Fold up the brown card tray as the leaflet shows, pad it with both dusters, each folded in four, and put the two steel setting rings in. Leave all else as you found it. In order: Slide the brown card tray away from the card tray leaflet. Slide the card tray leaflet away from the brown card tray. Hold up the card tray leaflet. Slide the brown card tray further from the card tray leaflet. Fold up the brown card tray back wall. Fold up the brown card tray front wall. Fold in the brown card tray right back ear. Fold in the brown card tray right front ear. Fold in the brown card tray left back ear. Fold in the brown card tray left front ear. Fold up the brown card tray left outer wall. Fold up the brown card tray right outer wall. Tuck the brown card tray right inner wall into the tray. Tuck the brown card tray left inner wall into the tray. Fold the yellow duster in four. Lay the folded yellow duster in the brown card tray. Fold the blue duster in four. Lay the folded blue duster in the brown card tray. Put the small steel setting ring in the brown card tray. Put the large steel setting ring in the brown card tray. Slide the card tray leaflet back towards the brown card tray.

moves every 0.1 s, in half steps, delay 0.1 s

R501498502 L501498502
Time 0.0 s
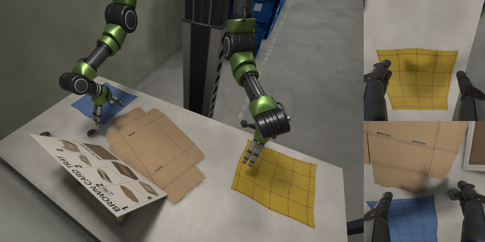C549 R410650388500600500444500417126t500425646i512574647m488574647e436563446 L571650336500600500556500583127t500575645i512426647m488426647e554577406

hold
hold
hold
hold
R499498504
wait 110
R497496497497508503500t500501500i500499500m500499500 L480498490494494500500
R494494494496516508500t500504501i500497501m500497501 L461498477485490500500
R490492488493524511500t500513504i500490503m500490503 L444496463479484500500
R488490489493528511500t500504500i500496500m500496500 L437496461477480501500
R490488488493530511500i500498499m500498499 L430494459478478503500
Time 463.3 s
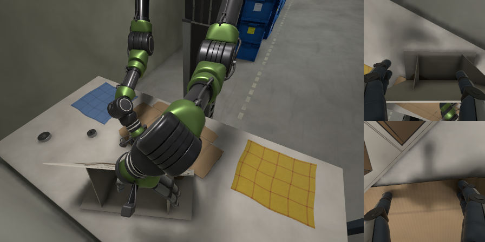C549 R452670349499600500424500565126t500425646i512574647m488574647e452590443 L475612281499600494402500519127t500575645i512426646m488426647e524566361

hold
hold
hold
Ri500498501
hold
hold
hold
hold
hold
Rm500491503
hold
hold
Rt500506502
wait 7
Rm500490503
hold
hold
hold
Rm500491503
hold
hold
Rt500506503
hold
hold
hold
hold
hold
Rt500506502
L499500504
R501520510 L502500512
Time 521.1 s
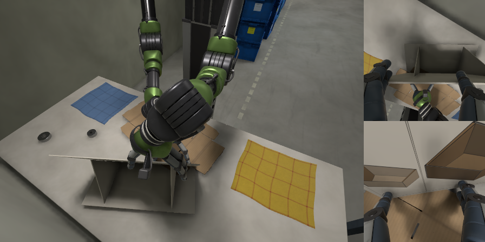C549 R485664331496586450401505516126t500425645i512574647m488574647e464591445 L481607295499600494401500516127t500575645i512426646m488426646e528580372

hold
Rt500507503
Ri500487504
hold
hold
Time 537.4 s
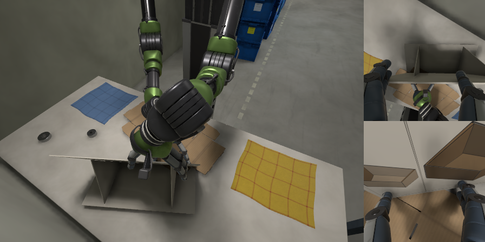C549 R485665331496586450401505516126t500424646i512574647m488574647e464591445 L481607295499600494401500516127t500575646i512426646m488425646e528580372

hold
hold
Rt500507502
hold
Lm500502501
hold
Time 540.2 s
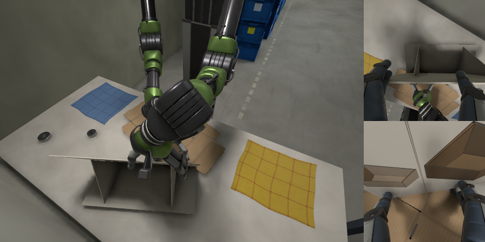C549 R485664331496586450401504516126t500425645i512574647m488574647e464591445 L481607295499600494401499516127t500575646i512426646m488426646e528580372

hold
hold
hold
hold
hold
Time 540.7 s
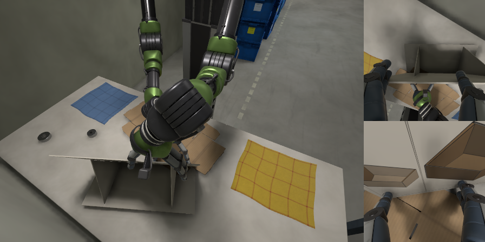C549 R485664331496586450401504516126t500425645i512574647m488574647e464591445 L481607295499600494401500516127t500575645i512426646m488426646e528580372

Lt500500501
Ri500489503
hold
Lt500499500m500502501
hold
hold
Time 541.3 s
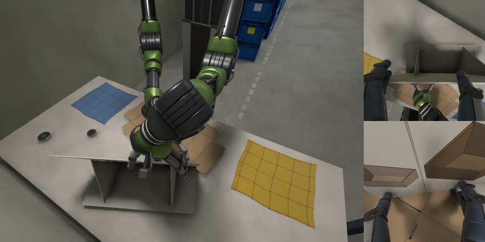C549 R485665331496586450401504516126t500425645i512574646m488574647e464591445 L481607295498600494401499516127t500575646i512426646m488425647e528580372

hold
hold
Lm500503501
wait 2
Ri500489504
hold
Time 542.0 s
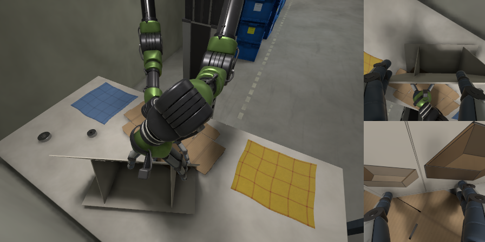C549 R485665331496586450401505515126t500425645i512574646m488574647e464591445 L481607295499600494401500516127t500575645i512426646m488426647e528580372

hold
Rt500505503
hold
hold
Rt500506502
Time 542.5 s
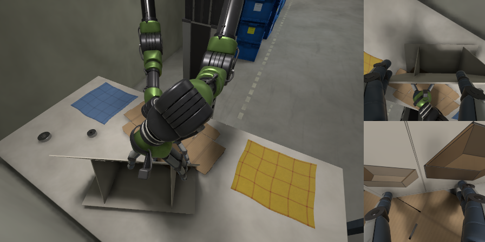C549 R485665331496586450401504516126t500424646i512574647m488574647e464591445 L481607295499600494401500516127t500575646i512426646m488426647e528580372

Lm500502501
hold
hold
hold
Rt500506502
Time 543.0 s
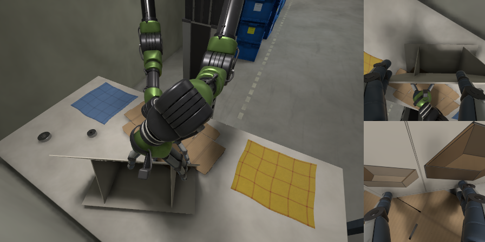C549 R485665331496586450401505516126t500425645i512574646m488574647e464591445 L481607295499600494401500516127t500575646i512426646m488426647e528580372

hold
Rt500507502
hold
hold
Rt500507503
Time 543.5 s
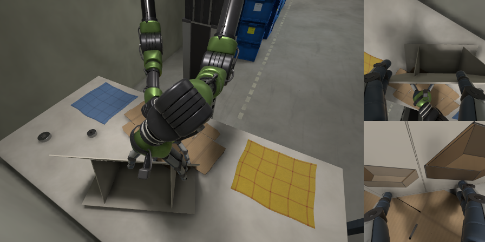C549 R485665331496586450401504516126t500425645i512574646m488574647e464591445 L481607295499600494401500516127t500575645i512426646m488426647e528580372

hold
Ri500488504 Lm500502500
hold
hold
hold
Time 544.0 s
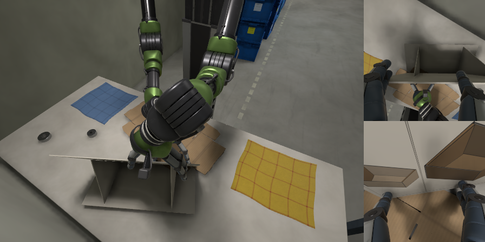C549 R485664331496586450401504516126t500425645i512574647m488574647e464591445 L481607295499600494401500516127t500575645i512426646m488427647e528580372

Lm500500501
hold
Ri500488504
Rt500507503 Lt500500499
hold
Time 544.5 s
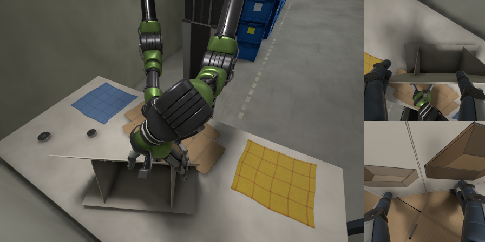C549 R485664331496586450401504516126t500425645i512574647m488574647e464591445 L481607295499600494401500516127t500575646i512426646m488425647e528580372

hold
Lt500501500
hold
Ri500489504 Lm500503500
Rt500506503
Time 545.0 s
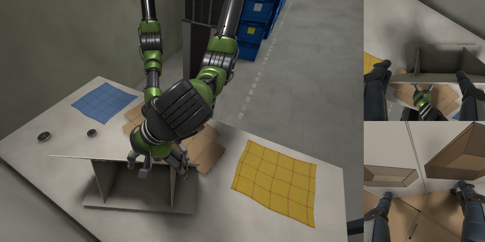C549 R485664331496586450401504516126t500425646i512573647m488574647e464591445 L481607295499600494401500516127t500575645i512426646m488425647e528580372

hold
Ri500489504
Rt500506502 Lm500501501
Lt500500501
hold
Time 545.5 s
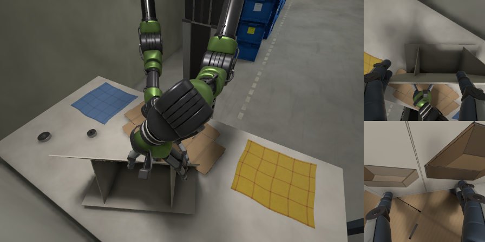C549 R485664331496586450401505516126t500425646i512574647m488574647e464591445 L481607295499600494401500516127t500576645i512426646m488426646e528580372

Ri500489503
hold
Lt500498500
hold
Rt500506502
hold
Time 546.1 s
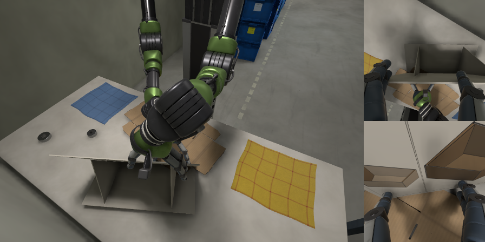C549 R485664331496586450401505516126t500425645i512574646m488574647e464591445 L481607295499600494401500516127t500575645i512426646m488426646e528580372

hold
Ri500488504
Lt500499501
hold
Lm500502501
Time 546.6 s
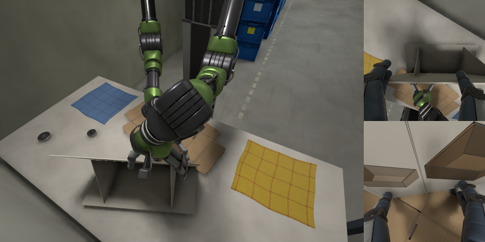C549 R485665331496586450401504516126t500425645i512574646m488574647e464591445 L481607295499600494401500516127t500575645i512426646m488426646e528580372

hold
Rt500507503
Ri500488505
hold
Lt500498500
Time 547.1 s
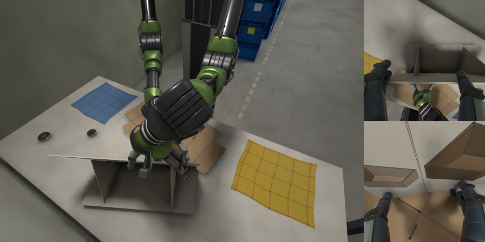C549 R485664331496586450401505516126t500425645i512574647m488574647e464591445 L481607295499600494401500516127t500575646i512426646m488426647e528580372

Ri500488504
hold
hold
hold
hold
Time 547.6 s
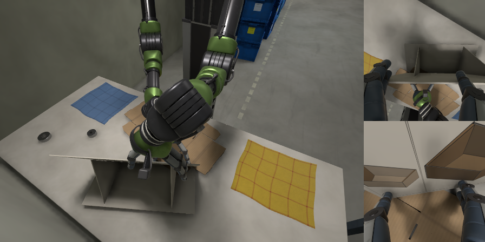C549 R485664331496586450401505516126t500425645i512574647m488574647e464591445 L481607295499600495401500516127t500574645i512426646m488426646e528580372

hold
Lt500500501m500503502
hold
hold
Lm500504501
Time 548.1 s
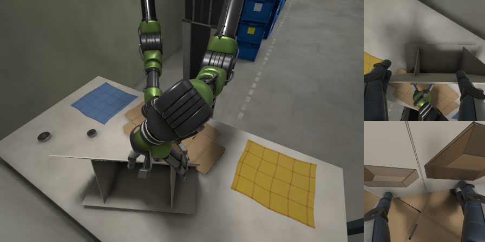C549 R485665331496586450401505516126t500425646i512574647m488574647e464591445 L481607295499600494401500516127t500575646i512426646m488425647e528580372

hold
Ri500488503
hold
hold
hold
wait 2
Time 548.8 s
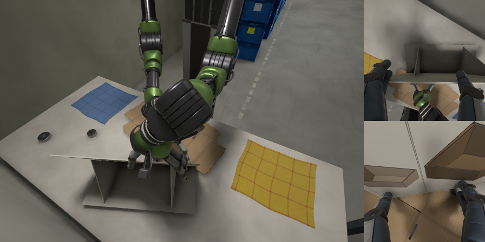C549 R485665331496586450401505516126t500425645i512573646m488574647e464591445 L481607295499600494401500516127t500576646i512426646m488427647e528580372

Rt500507503i500489504 Lt500498500
Lm500502501
hold
Lm500502501
hold
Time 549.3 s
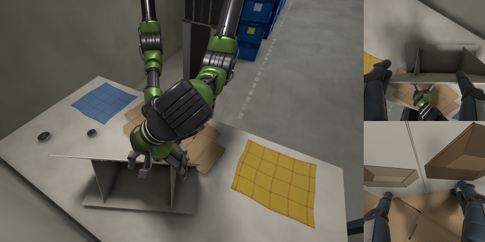C549 R485664331496586450401504516126t500425646i512573647m488574647e464591445 L481607295499600494401500516127t500574645i512426646m488426647e528580372

Ri500490504
Lt500500501m500502500
Lt500501500
Rt500507502
Lt500499500
Lm500500501
hold
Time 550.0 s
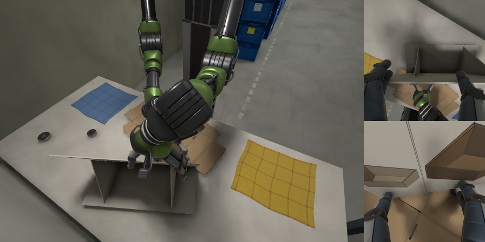C549 R485664331496586450401504516126t500425645i512574647m488574647e464591445 L481607295499600494401500516127t500575645i512426646m488427647e528580372

hold
hold
hold
Lm500502500
hold
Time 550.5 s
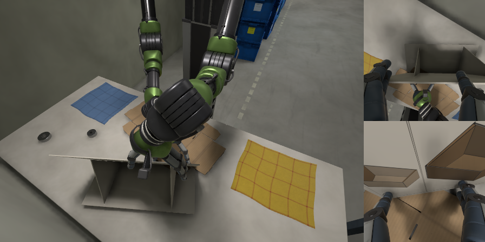C549 R485664331496586450401505516126t500425645i512574647m488574647e464591445 L481607295499600494401500516127t500575645i512426646m488426647e528580372

hold
Rt500506503
hold
Ri500488503
hold
Lt500500501
hold
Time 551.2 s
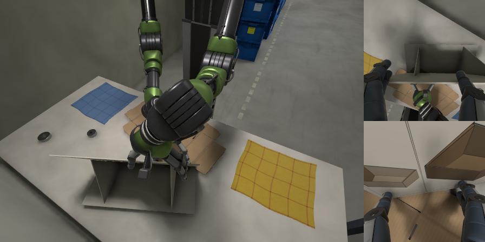C549 R485664331496586450401505516126t500425646i512574646m488574647e464591445 L481607295499600494401500516127t500575645i512426646m488426646e528580372

hold
Ri500489504 Lm500500501
Lt500499500
hold
Lm500502501
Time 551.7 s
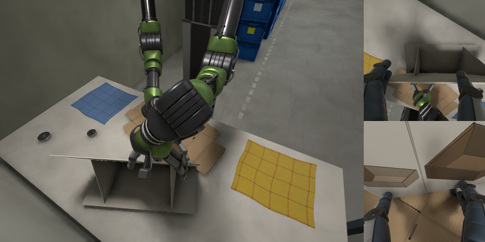C549 R485664331496586450401505516126t500425646i512574646m488574647e464591445 L481607295499600494401500516127t500575646i512426646m488425646e528580372

Rt500507503i500489505
Lm500503501
hold
Rt500507502 Lt500499500
hold
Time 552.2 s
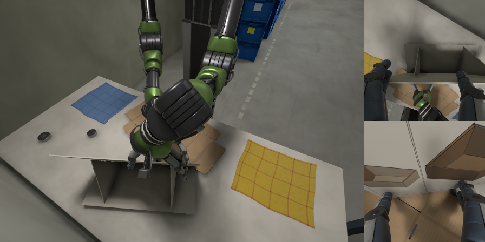C549 R485664331496586450401505516126t500425646i512574647m488574647e464591445 L481607295499600494401500516127t500575645i512426646m488426647e528580372

Ri500488503 Lm500503501
hold
hold
hold
hold
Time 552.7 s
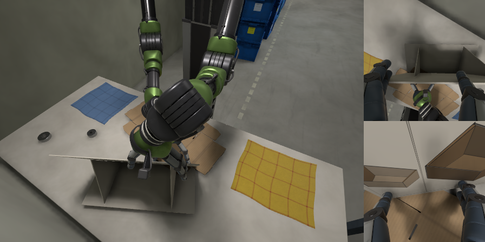C549 R485664331496586450401505516126t500425645i512574646m488574647e464591445 L481607295499600494401500516127t500575645i512426646m488426647e528580372

hold
hold
Rt500507503i500488504
hold
hold
